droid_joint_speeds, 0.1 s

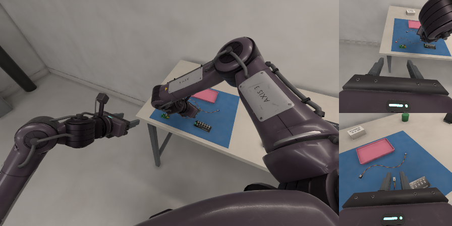R joints 97 15 -138 79 -84 -20 49, 556 -330 67, 24 -74 -63, -94 -33 3, 24. L joints 33 34 -34 120 -64 -39 -100, 507 10 187, 54 -55 -64, -71 -70 1, 66. Torso joints 776. Camera 130 -25 631, 61 -22 -77, -34 -94 0

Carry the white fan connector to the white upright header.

[-0.19, -0.16, -0.05, -0.27, -0.01, -0.03, 0.10, 0.78, 0.32, -0.45, -0.34, -0.39, -0.24, -0.49, 0.36, 0.40, -0.005]
